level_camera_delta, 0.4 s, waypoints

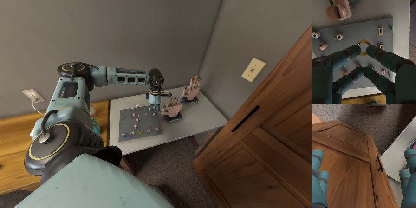R 365 47 67, 0 100 0, -78 0 63, 112, tips 19 -66 131, 19 66 131, -19 66 131, -19 -66 131. L -8 483 428, -3 100 0, 3 0 -100, 7, tips 18 11 130, 19 -12 131, -19 -6 130, -19 6 130. Base. Head 39 46. Camera 651, 0 71 70, 100 0 0

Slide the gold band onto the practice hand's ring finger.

R501500500500500500500 L530470500499421500493t500493497i500511496m500511495r500489495 B500500500 E499500
